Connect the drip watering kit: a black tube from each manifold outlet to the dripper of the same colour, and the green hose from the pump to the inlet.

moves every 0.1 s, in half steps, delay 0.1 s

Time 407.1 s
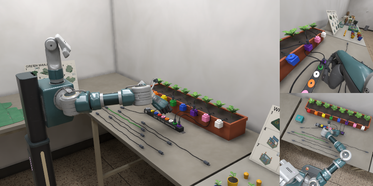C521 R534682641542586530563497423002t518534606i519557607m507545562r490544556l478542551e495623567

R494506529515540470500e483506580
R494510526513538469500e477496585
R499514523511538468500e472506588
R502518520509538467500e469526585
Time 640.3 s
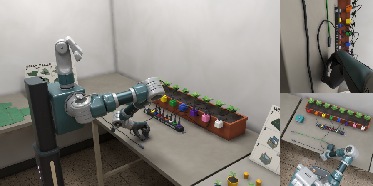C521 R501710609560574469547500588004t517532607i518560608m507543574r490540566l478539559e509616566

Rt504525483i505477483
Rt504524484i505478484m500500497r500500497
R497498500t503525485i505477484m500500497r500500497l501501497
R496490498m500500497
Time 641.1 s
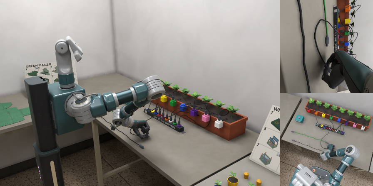C521 R501706608559574468547500588000t518536606i519558608m507543567r490540560l479540554e509613564

Rt500510495i502488493m500500497l500501498
hold
hold
R505484507501504502500m500501499r499501499l500501499
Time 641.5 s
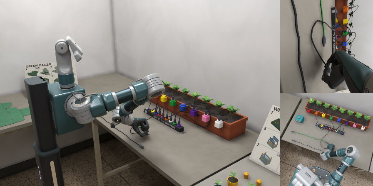C521 R501703608559574468547500588001t518535606i518558607m507543564r491541557l479541551e509611564

R511466512503508505500
R515456518508516511500
R518456519513526518500m500501500r500502500
R522452524518534522500
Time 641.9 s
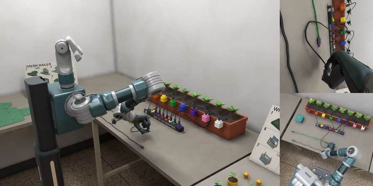C521 R503698610555577467552500585001t518535606i518558608m507544563r490541556l478541551e509607560

R526448526522540524500
R527448528524542524500
R528450529526542523500
R530452533528542522500
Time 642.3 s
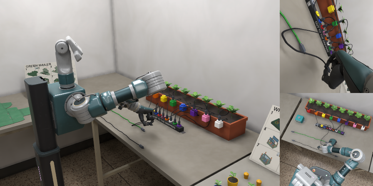C521 R508689615533589468572498569002t518535606i518558608m507545563r490543556l478542550e510603552

R531454534528542519500
R533456533532542517500
R531456534532540514500
R533458533534542510500
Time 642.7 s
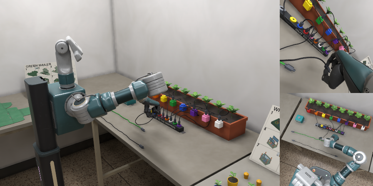C521 R514680622512597481590498544002t518535606i518558608m507545563r490543556l478542550e510603547

R533460536535542507500
R533462536535542507500
R534464537535540505500
R535466539534540500500
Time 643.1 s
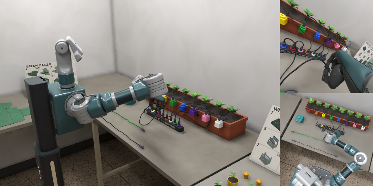C521 R521672629503600503599497516002t518535606i518558608m507545563r490543556l478542550e511604545

R536470541535542497500
R536472543537542496500
R538476544537542494500
R538480547535540490500
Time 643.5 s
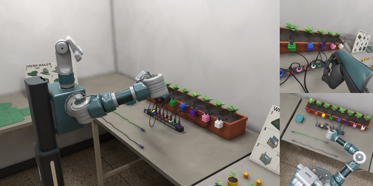C521 R529666638508596526599496486002t518535606i518558608m507545563r490543556l478542550e511606549

R538484547534540489500
R537488550533542484500
R539494548532542483500
R539498548531542481500e482520569
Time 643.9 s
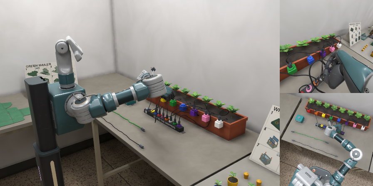C521 R538662648525587543590495457002t518535606i518558608m507545563r490543556l478542550e510609557

R539502548529542479500i503488492
R539506548529542475500
R541514547526540474500t501512494i503487491
R540520543522540472500t501515492i502484489
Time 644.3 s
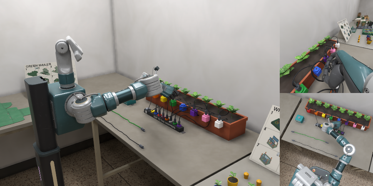C521 R548662658550572548573494432002t517535606i520558607m507545563r490543556l478542550e506614572

R536524541520538473500t502517491i504482488
R531532534516530477500t502520489i504480486e447568581
R530536528510520483500t503522486i505478483
R523534518506510491500t504526482i506476482e464562543
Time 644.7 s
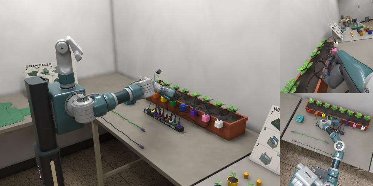C521 R557666666573554541553493415001t517535606i518558607m507545563r490543556l478541550e497625590

R514524510502504496500e477550523
R507516503t503525484i505477483r500500499e487526509
Rt502521488i504480487m500501499r500501499l500501500e492508506
R497498500t502517491i504483490m500501498r500501498l500501499
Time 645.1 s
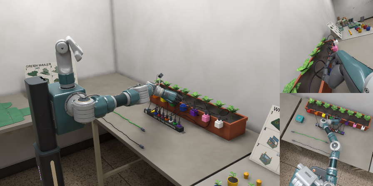C521 R561672668577551538548493413001t518535606i518558608m507545563r490543556l478541550e492634595

Rt501512494i502486493
Rr499500499
R499500498t501513493m500499501r499500500l500500501
R505504497499500496500
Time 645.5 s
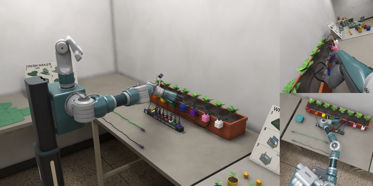C521 R561672668577551538548493413001t517535606i524557608m507546561r490544554l478542549e492633595

R510508493498500494500e497522500
R510510493498500494500e497528500
R509510491
R508508494
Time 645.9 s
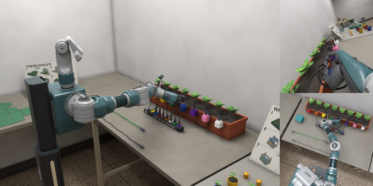C521 R563674668579549538548491413000t515536606i525556608m507545562r489544555l478543550e492636595

R505510497
R499512498499500498500
R496510501
R494508502t504514493i496487492r500500501l501499501
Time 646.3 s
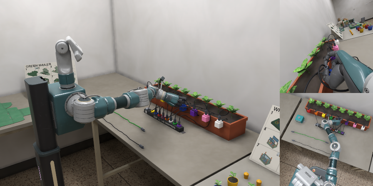C521 R565676667579548538548490413000t515536606i525556608m507545562r489544555l478543550e491638595

R494510502t505517490i496485490
Rt505519488i498481486
Rt506521487i504476482
Rt505523486i505475481
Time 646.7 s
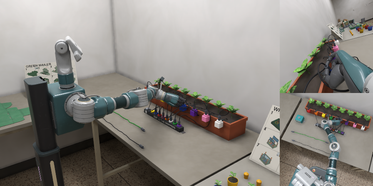C521 R565676667580547538548489413000t516537604i519559609m507545562r489544556l478542551e491639596

Rt505525484i505473478
Ri506473479
R496506501
R496498498
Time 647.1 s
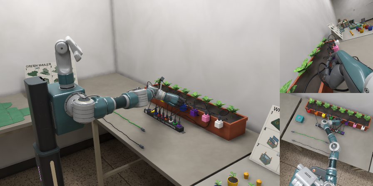C521 R565676667580547538548489413000t515537604i519559609m507545562r489544556l478542551e490639596

R496496498
hold
hold
R496494498503500500500t506521487i505476482r500500499l500500499
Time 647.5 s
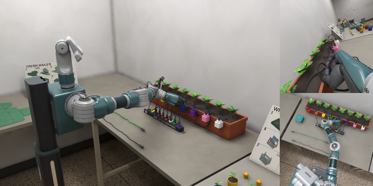C521 R565675667579548538548490413000t514537604i518559609m507545562r489544556l478542551e491638595

R494488499504500502500t506518490i505479486m500501499r500501498l500501498
R493484500513500508500t505514494i503483490m500501498
R488484501519500513500t505511495i503485491m500501499l500501500
R486486500523500518500i503485491
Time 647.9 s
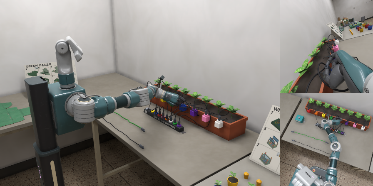C521 R564674667578548540548494413000t515537605i518558609m507546561r490544555l478542549e493637594

R484488502522500517500t503512494m500499501r500499500l501499501
R488494501516500513500e510486490
R491498501513500508500e506488491
Re502494499
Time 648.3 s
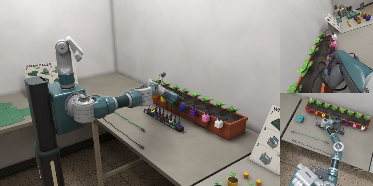C521 R562672668573550547548512413001t517536605i519558609m507545561r490543555l478542550e496633590

hold
hold
hold
hold
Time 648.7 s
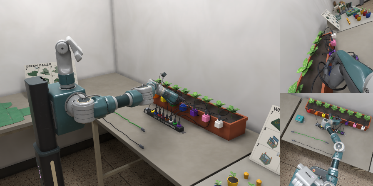C521 R561672668572550548547515413001t517536605i519558609m507545562r490543555l478542550e497632589

hold
hold
R496500501
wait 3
R503504498495500496500
R508510497490498492500
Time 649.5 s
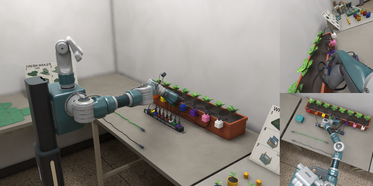C521 R561672668572550548547515413001t517536605i519558609m507545562r490543555l478542550e497632589

R510512498486498490500
R509510496489500491500
R508508497
R503510498498500497500
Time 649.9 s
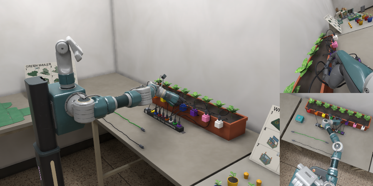C521 R564675667575550544548505413001t517536605i519558609m507545562r490543555l478542550e495634591

R499510498
R497512500
R494512502
R492512503t502515492i503483489m500500501r500500501l500500501
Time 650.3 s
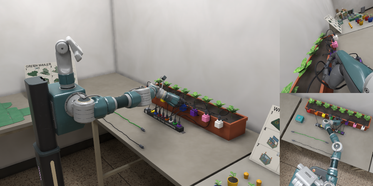C521 R565676667575549544549504413001t517536605i519558609m507545562r490543555l478542550e494636592

Rt503518491i504480487
Rt503520488i504478484
R494506502t504522486i505476482
Rt504524484i506474480
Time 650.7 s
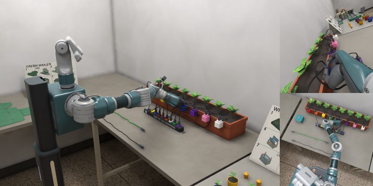C521 R564677667575549544549504413000t517536605i519558609m507545562r490543556l478542551e494636592

R494506502t504525483i506474479
R492510503
R492516506
R490522507
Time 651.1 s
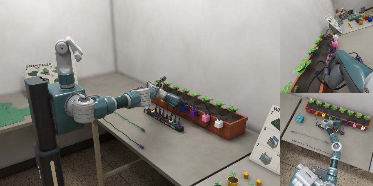C521 R565677668575549544549504413000t517537604i518558609m507545562r490543556l478542551e494636593

R489528508
R487534509
R487538509
R485534510
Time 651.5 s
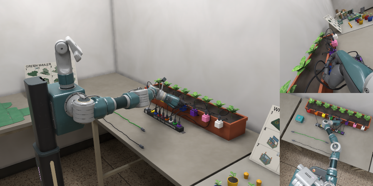C521 R565679668576548544548504412000t518538604i519559608m507545562r490543556l478542551e492638594

hold
hold
hold
R487520506
R490512502
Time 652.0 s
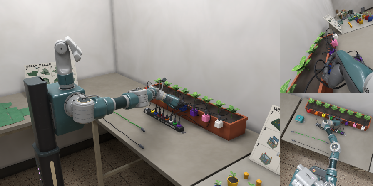C521 R565679668576548544548504412000t519539603i519560608m507545562r490543556l478542551e491639595

R492502499
R493496497
R492494499
hold
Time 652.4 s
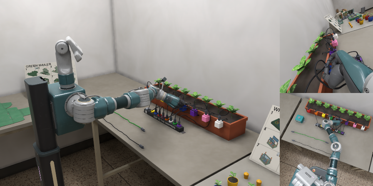C521 R565679668575549544549504413000t518539603i518560608m507545562r490543556l478542551e493637593

hold
R492498499500500500500t503522485
R493500500t502515491i504480486m500499503r500499502l501500501
Rt500501499i501495495m500499506r500496504l501499503
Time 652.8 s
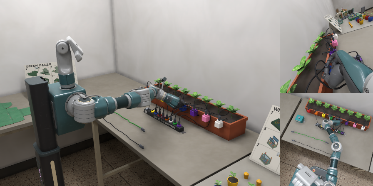C521 R565679668575549544549504413000t518538604i518560609m507545563r490543556l478542551e493637593

Rt500490502i499508499m499499510r500498508l501497506
R493500500t499488503i498510499m499500509r500499507l501498507
R492498499t499486503i498510499r500500505
R488488494t499493501i499506500m500500502
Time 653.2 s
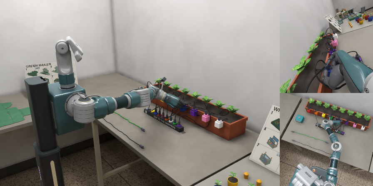C521 R564679668575550544549504413012t517529606i517567608m506544573r490540564l479539558e493637593

R481476487t500498500i500501500r500500501l500500501
R467464481i500498500r500500501
R457460474
R444460466
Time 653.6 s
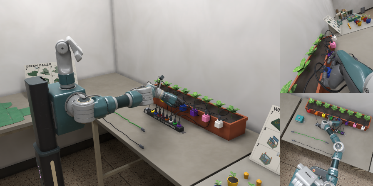C521 R559674665575549544549504413017t517525607i517570607m506544574r490540566l479539559e497634589

R434462458
R430470456
R431478458
R440486464e504442488
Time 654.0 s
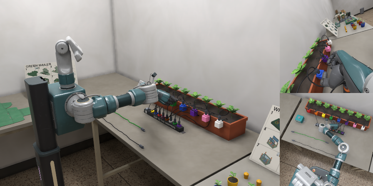C521 R547667657575549544549504413016t517525607i517569607m506544574r490540566l479539559e502627581

R449492470
R464494476
R476500483
R487498492
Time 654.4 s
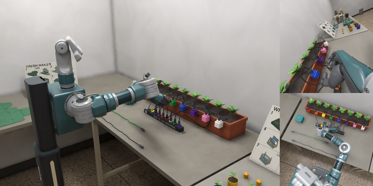C521 R538666652575549544549505413016t517525607i517569607m506543574r490540566l479539559e504619578

hold
hold
hold
R498500501
B500502500
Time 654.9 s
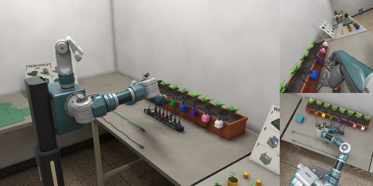C521 R537666651575550544549505413016t517525607i517569607m506543574r490540566l479539559e504619578

B499508500
B497518500
B495528500
B493537500
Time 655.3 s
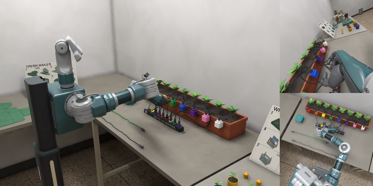C521 R536666653575550544549505413016t517525607i517569607m506544574r490540566l479539559e502619580

B491545500
B490553499
B489559499
B489564499
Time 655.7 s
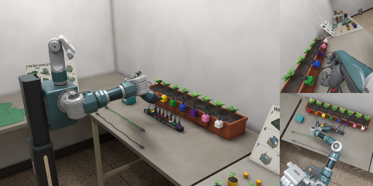C521 R523666666575550544549505413016t517525607i517569607m506543574r490540566l479539559e489619593

B488568500
B487571500
B486573500
B486573499
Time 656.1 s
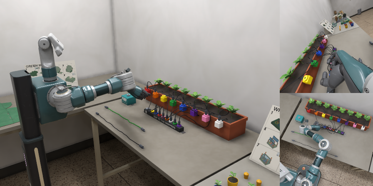C521 R504666685575550544548505413016t517525607i517569607m506543574r490540566l479539559e470619612

B487573499
B488570499
B488566500
B489561500
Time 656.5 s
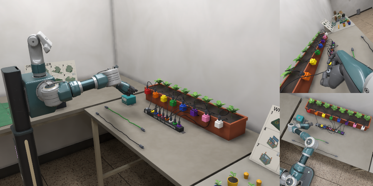C521 R483666706575550544548504413016t517525607i517569607m506543574r490540566l479539559e449619633

B490556500
B491549499
B492541499
B494532500
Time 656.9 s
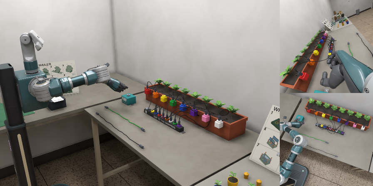C521 R466666723575550544548504412016t517525607i517569607m506543574r490540566l479539559e433619649

B496523500
B498513500
hold
hold
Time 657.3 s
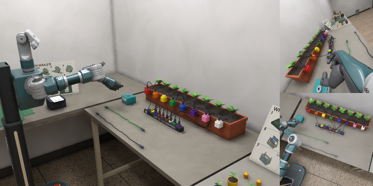C521 R459666731575550544548504412016t517525607i517569607m506543574r490540566l479539559e425619657

hold
hold
hold
R488502496496504505500
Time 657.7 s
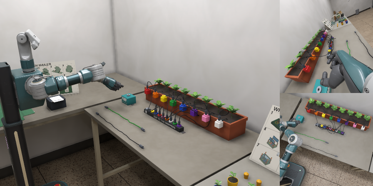C521 R459666730575550544548505412016t517525607i517569607m506543574r490540566l479539559e426619657

R481506491494510512500e492494513
R475510486489516520500e487484519
R473512482487522524500e481476525
R469514480485526530500e480478527
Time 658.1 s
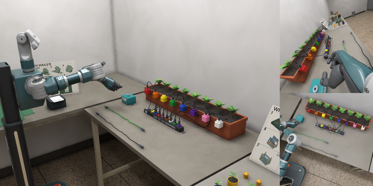C521 R457668728573557537542505410016t517525607i517569607m506544574r490540566l479539559e424618659

R465516478485530535500e478478528
R462516478486530539500e478478525
R463518475489532540500e481480521
R463518475492532540500e484484516
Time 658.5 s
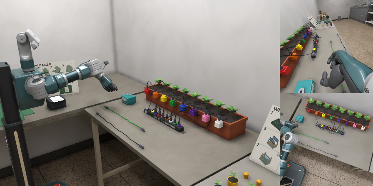C521 R450671723563575518523504403016t517525607i517569607m506543574r490540566l479539559e420613664

R463518475494532541500e488488511
R464518476496530542500e496500505
R464518476498530543500e500500500
R466518475500532542500
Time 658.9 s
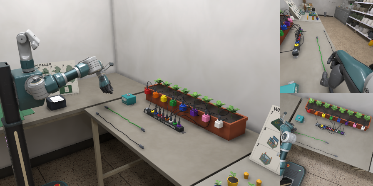C521 R442676718542591503500503400016t517525607i517569607m506543574r490540566l479539559e418610666

R464518474503532539500
R463520475506532540500
R464518474507532541500
R464518474509530540500
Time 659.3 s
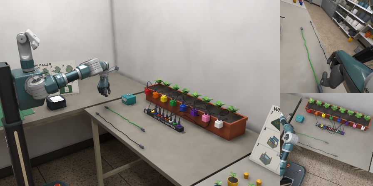C521 R434680713515599499477503403016t517525607i517569607m506543574r490540566l479539559e421613662

R464520474512530538500
R466520475514532537500e531526447
R466520475516532537500e529516440
R466522475518532536500e528516436
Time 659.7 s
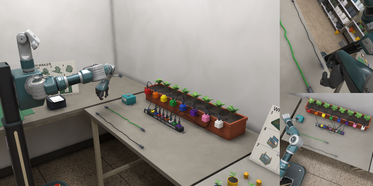C521 R426684708489599507456502410016t517525607i517569607m506543574r490540566l479539559e428619652

R467524477520532535500
R469526477523532535500
R472530478526530533500
R475534481526530530500
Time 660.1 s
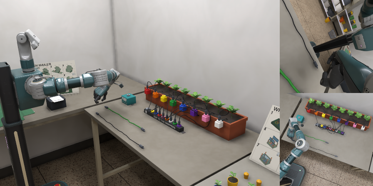C521 R419689704469591526437501422016t517525607i517569607m506543574r490540566l479539559e433624638

R478536483524528527500e511560421
R483538490521524522500
R487540492516518516500
R489536495510510508500
